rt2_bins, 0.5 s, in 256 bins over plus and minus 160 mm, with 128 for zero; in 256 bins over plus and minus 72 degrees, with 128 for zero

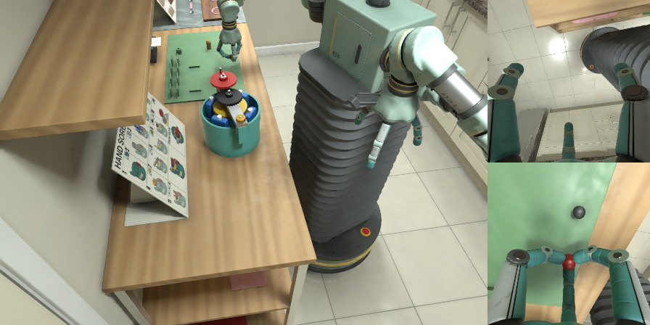R 244 -546 917, -1 0 -100, -77 64 1, 13, tips 0 -14 131, 13 7 131, -12 7 131. L 276 344 1189, 0 0 -100, 1 -100 0, 142, tips 0 82 147, 71 -41 147, -71 -41 147. Base. Camera 823 716 1780, -29 -59 -75, -88 47 -3

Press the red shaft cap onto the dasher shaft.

0 160 196 187 129 133 128 255 128 128 128 128 128 128 128 128 128 128 128 128 128 128 128 0 128 128 128 128 128 128 128 128 128 128 128 128
